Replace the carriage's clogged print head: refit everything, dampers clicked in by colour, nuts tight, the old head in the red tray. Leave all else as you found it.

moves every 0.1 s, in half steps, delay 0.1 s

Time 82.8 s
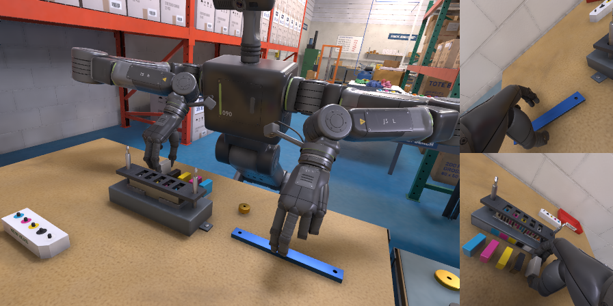C522 R465580413505600496444499417029t515526624i525574626m505564624r490543556l478542551e401524455 L536579352499600499546501589059t515491624i524416625m506416625r490460566l479461559e625526392

Rt501505499i499495499m500499500 L485484510
Rt500499500i500500499m500500499 L465470519
Rt500499500i500501500m500501500 L443454529
Rt500499500i500502500m500502500 L426442535
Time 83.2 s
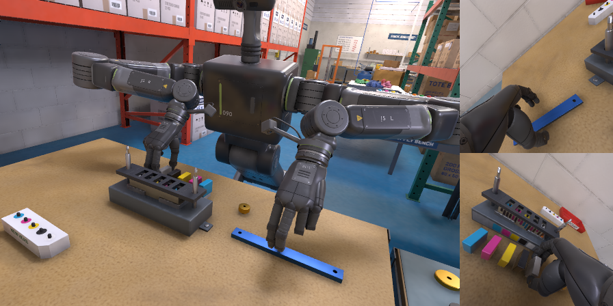C522 R465582413504600496444499417031t515524624i525576625m505565623r490543556l478542551e401524455 L532576354499600499546501589059t515491624i524416625m506416625r490460566l479461559e621524388

Rt500498500i500502500m500503500 L417436540
R499494503t500493500i500505500m500508501r500499501l500499501 L415434541e414454455
R499472503t500492500i499506500m500510501r500497503 L415432541500498500500e413448461
R495448503i499503500m501509501r500498506l501498505 L417432540e408446468
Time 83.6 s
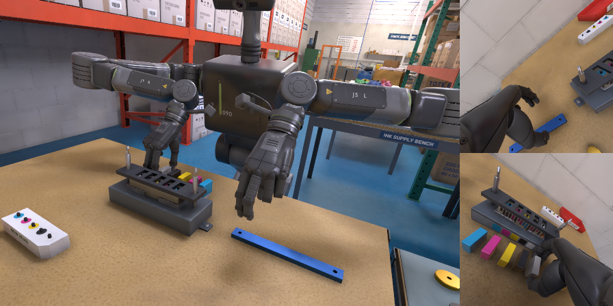C522 R465581413504600496444499417040t515520624i525580625m505570624r490542556l478541551e401523455 L516564361499600499546501589059t515491624i524416625m506416625r490460566l479461559e605516379

R469430505500498500500i499499500l500499503 L418436542
R439426506501496502500i500496500m501503501l500499503e461456583 L414440542
R413430506501494502500r500500502l500499504 L408454545502500499500
R399436507502492504500r500500502l501499504 L403476548
